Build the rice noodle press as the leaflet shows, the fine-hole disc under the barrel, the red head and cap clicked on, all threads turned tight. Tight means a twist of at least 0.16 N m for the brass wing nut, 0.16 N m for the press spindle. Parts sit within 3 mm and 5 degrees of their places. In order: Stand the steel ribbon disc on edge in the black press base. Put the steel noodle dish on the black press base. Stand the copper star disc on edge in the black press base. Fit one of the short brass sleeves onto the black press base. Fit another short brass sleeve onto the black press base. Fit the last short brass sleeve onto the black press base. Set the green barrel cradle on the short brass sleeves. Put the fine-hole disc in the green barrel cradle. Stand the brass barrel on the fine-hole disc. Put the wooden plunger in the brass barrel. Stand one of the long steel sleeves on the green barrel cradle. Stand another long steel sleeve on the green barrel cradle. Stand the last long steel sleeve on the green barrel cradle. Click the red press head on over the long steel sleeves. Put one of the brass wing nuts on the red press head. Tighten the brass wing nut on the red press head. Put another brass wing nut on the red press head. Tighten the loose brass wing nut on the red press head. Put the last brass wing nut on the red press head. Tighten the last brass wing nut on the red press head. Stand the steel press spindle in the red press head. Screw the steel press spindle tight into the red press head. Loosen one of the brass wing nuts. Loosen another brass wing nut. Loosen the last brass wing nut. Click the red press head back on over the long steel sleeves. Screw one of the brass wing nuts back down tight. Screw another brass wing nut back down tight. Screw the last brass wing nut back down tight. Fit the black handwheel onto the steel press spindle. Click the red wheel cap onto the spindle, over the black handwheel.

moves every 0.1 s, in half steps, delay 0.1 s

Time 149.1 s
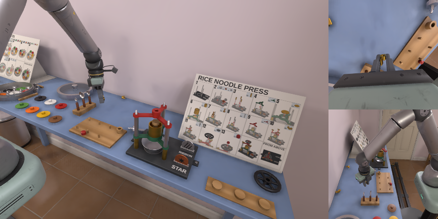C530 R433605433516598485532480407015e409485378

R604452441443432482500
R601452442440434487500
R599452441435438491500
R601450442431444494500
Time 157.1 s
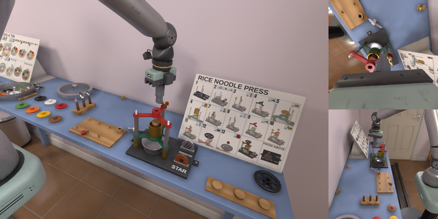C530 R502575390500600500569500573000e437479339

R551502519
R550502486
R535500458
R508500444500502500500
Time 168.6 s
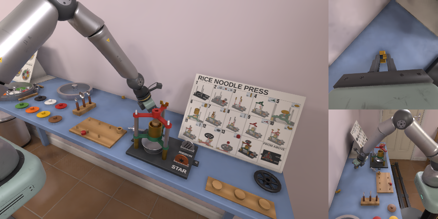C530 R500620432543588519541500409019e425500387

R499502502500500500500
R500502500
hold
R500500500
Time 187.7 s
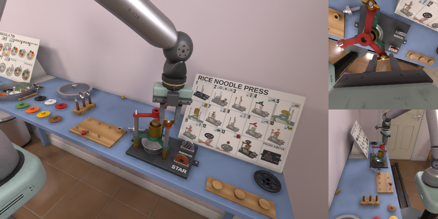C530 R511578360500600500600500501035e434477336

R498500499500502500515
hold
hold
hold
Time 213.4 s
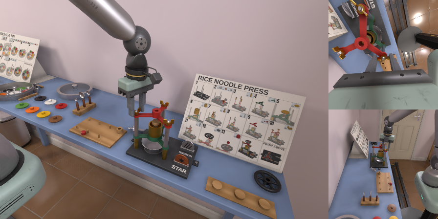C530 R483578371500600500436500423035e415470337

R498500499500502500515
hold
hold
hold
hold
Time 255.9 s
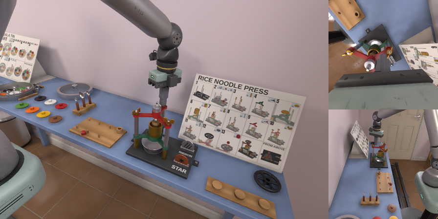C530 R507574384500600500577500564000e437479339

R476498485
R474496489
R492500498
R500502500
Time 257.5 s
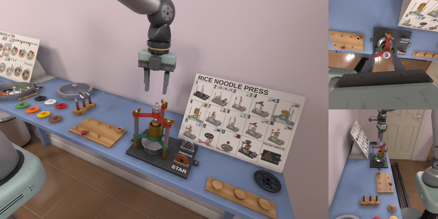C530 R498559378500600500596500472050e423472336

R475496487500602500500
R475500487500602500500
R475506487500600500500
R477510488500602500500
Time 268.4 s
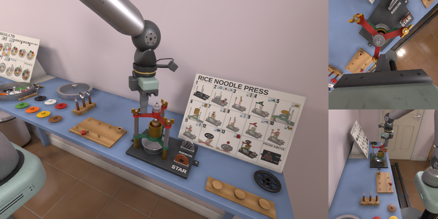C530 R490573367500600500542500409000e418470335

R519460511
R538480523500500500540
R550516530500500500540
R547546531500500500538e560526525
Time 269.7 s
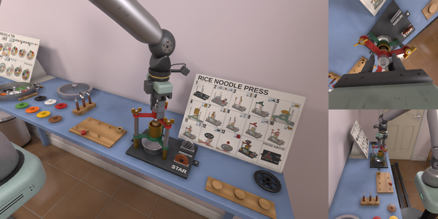C530 R500578374500600500542500409051e429475340

R500500500500500500467
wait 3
R500496500
R500492500
hold
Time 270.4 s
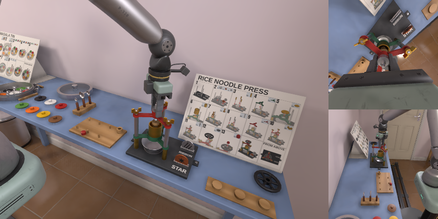C530 R500578374500600500542500409031e429475340

R500496500
hold
hold
R500494500
hold
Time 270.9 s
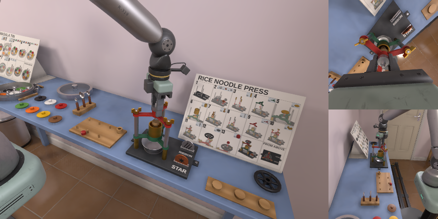C530 R500578374500600500542500409031e429475340

hold
hold
R500502500
R500508500
R500514500
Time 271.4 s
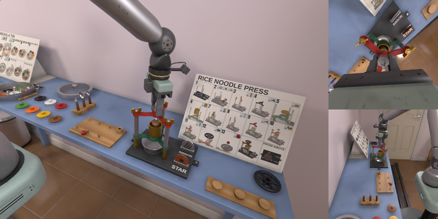C530 R500578374500600500542500409031e429475340

R500518500
R500522500
R500528500
hold
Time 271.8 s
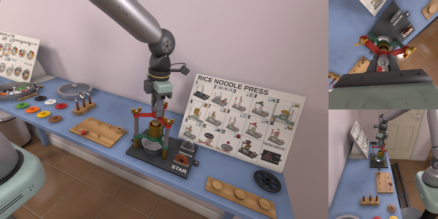C530 R500578374500600500542500409031e429475340

R500526500
hold
hold
R500516500
R500508500
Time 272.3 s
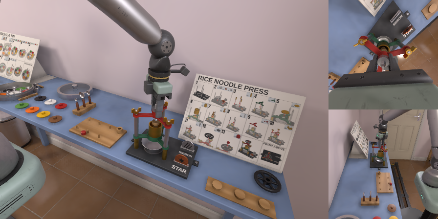C530 R500579374501600500542500409031e429475340

R500502500
R500496500
R500494500
hold
hold
R500500500500500500500
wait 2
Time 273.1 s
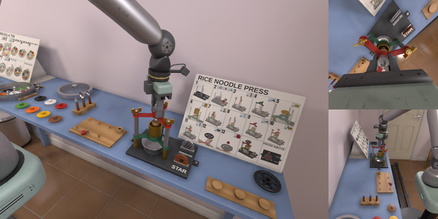C530 R500579374500600500542500409031e429475340

hold
R500500500500500500515
hold
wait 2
R498494499
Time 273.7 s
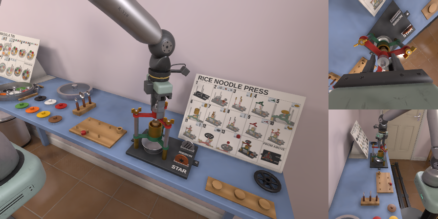C530 R500579374500600500541500409046e429475340

R500480500
R500474500500498500500
R500484500
R500494500
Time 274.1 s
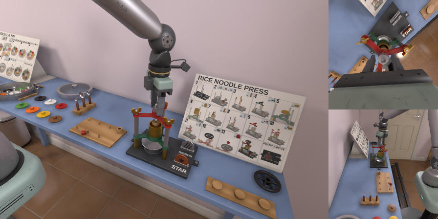C530 R500575374500600500542500409046e428474340

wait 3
R500500500500500500495
hold
R500500500500500500495
hold
hold
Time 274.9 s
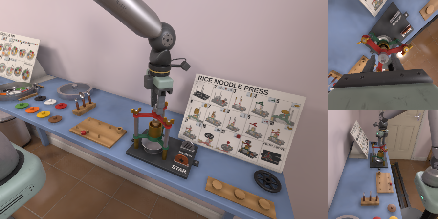C530 R500574374500600500542500409041e427474339

R500500500500500500495
hold
R500500500500500500495
hold
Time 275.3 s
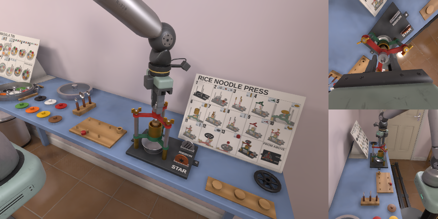C530 R500574374500600500542500409031e427474339

R500500500500500500495
hold
R500500500500500500495
R500500500500504500500
R500500500500510500495
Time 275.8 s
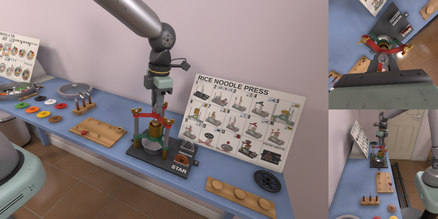C530 R500574374500600500542500409029e427474339

R500500500500516500500
R500500500500520500500
R500500500500518500500
hold
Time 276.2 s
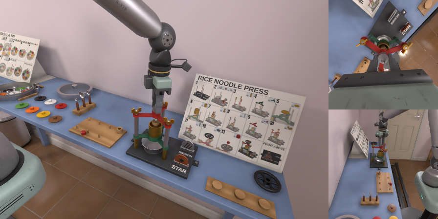C530 R500574374500600500532500405030e427474340

R500500500500506500500
hold
hold
R500500500500502500517
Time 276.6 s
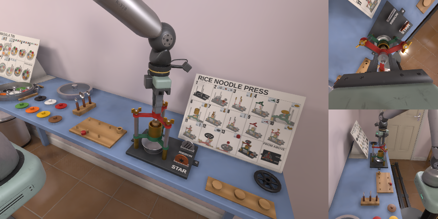C530 R500574374500600500530500404029e427474340

hold
hold
hold
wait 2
R500478500
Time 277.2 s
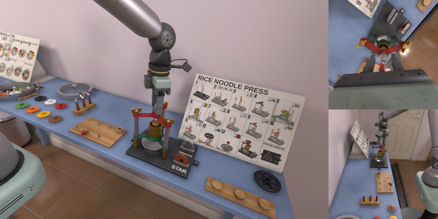C530 R500574374500600500529500404046e427474340

R500454500
R497438498500506500500
R493436496499518502500
R485458491500546500500
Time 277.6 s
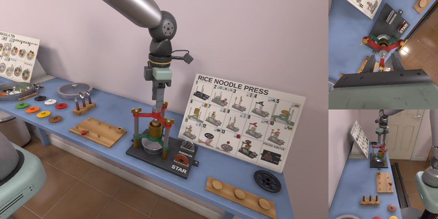C530 R500566373500600500527500404046e424473338

R473488486500576500460
R465506481500594500460
R463512480500602500460
R461512479500604500487
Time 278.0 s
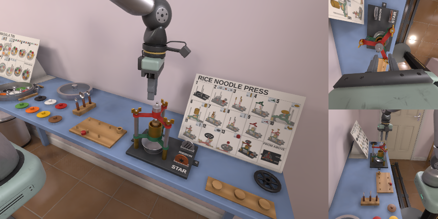C530 R495561371500600500476500403013e417470337

R464514483500600500500
R472528485502578501500
R481542489502554501500
R491548495500528500500
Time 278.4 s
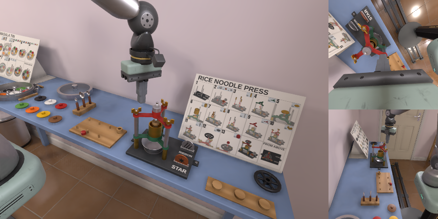C530 R487565367500600500418500442000e412468334

R496544500
R500528500
R500512500
R500502500500500500500
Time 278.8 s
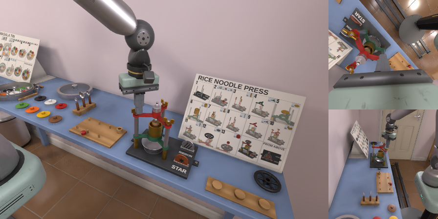C530 R486574366500600500412500453000e414469336

hold
hold
R477500500500492500500
R455500505500482500500
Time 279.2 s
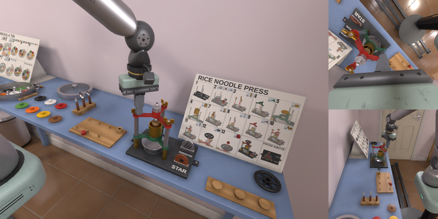C530 R485575366500600500412500452000e414469336

R454500521500480500500
R472500539499480502500
R493502550499480502500
R519502546500480500500
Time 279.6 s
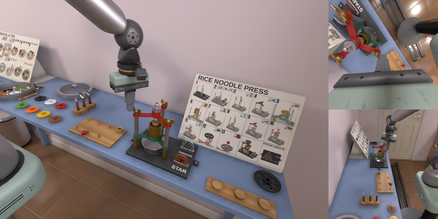C530 R478574372500600500420500439000e410468335

R541500529500480500500
R549500511500480500500
R545502480500480500500
R532500459503480499500
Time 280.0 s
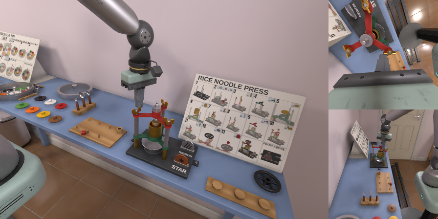C530 R486575376499600499431499428000e416470340

R509500450501482498500
R484500453500482500500
R463500468500480500500
R451500489500480500500
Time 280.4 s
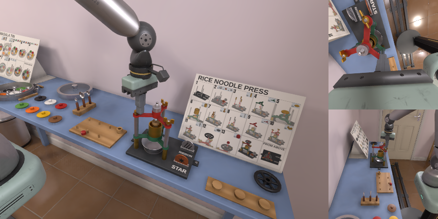C530 R486575367500600500442500419000e416470337

R452500518498480499500
R466502538499480502500
R492502549499480502500
R516500547500480500500
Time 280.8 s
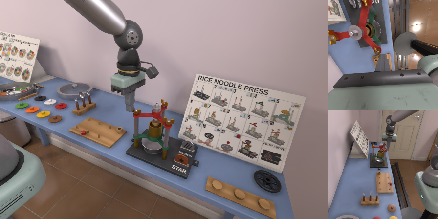C530 R478575371500600500455500411000e410468334

R535500535500480500500
R548500513500480500500
R549502485503480499500
R536500463503480499500
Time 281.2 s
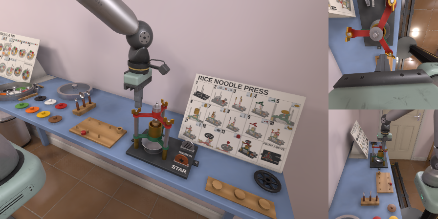C530 R485575376500600500469500405000e416470339

R511500451500482500500
R488500451498482499500
R466500463498480499500
R452500487500480500500
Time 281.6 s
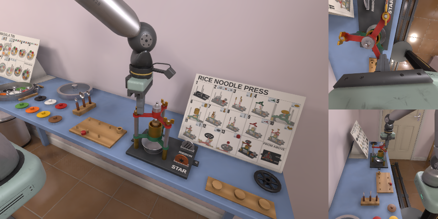C530 R486575367500600500484500401000e416470336

R451500515500480500500
R462500535499480502500
R487500548499480502500
R511502551500480500500
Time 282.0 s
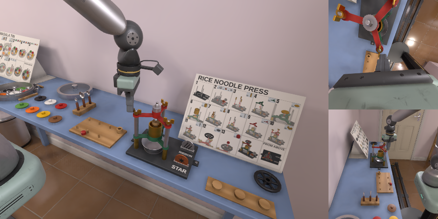C530 R478575371500600500499500400000e410468334

R534502537500480500500
R547500515502480501500e541514513
R548500490502480501500e533510499
R540500466501480498500
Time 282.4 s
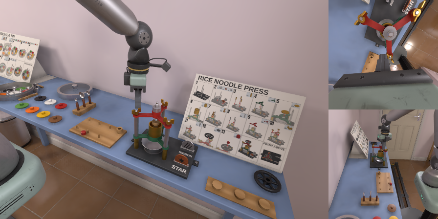C530 R485575376500600500514500401000e417470338

R515500453501482498500
R491500450500482500500
R466500463500480500500
R454500484500480500500
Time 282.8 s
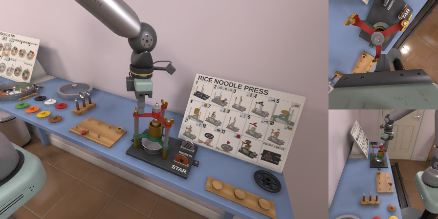C530 R486575367500600500528500404000e417470335

R452500510499480502500
R461500533499480502500
R484502546500480500500
R500500547500482500500
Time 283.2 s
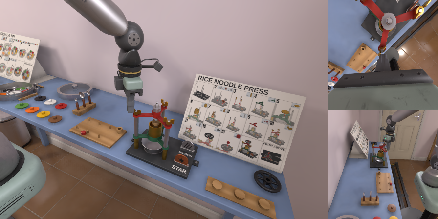C530 R478575370500600500543500410000e411468333

R495500511500490500500
R479500473500496500500
R480500471
hold
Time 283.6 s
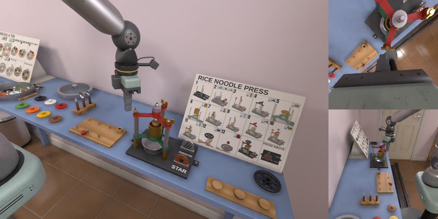C530 R475575371500600500549500413000e410468333

hold
hold
R500498500500500500540
R500500500500500500540
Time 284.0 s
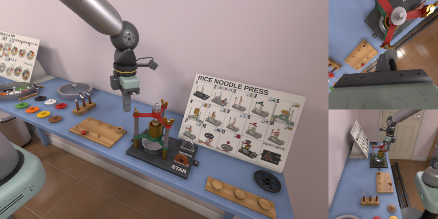C530 R475576370500600500549500413000e410468332

R500500500500500500540
R500500500500500500516
hold
hold
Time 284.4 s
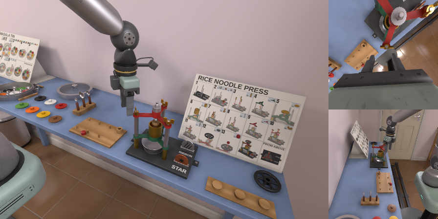C530 R475576370500600500549500413050e410468332

R503500499
R513504501
R526508504
R535510505
R535508505
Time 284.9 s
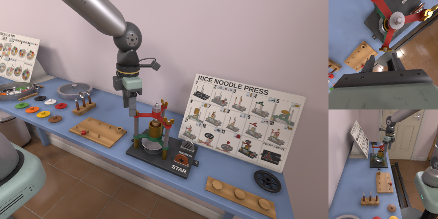C530 R478576371500600500549500413050e412468333

R521506504
R508502502
hold
hold
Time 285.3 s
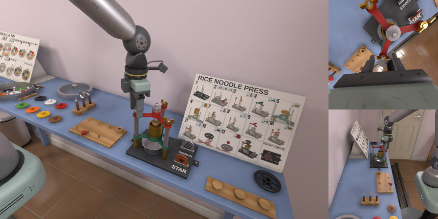C530 R483578371500600500549500413050e416470335

R500500500
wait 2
R500500500500500500460
R500500500500500500460
R500500500500500500460
R500500500500500500490
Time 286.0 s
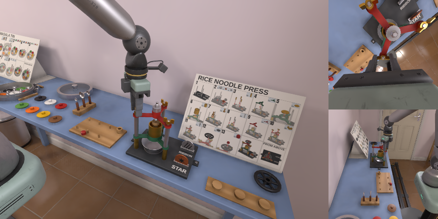C530 R483578371500600500549500413035e416470335

R500500500500518500490
R501500498500550500490
R501500498500572500500
R501500498500578500500
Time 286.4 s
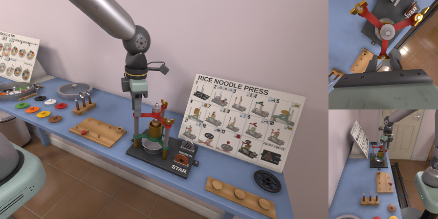C530 R483578371500600500526500403035e416470336

R501500498500578500500
R501500498500576500500
R501500498500566500500
R501500498500546500500
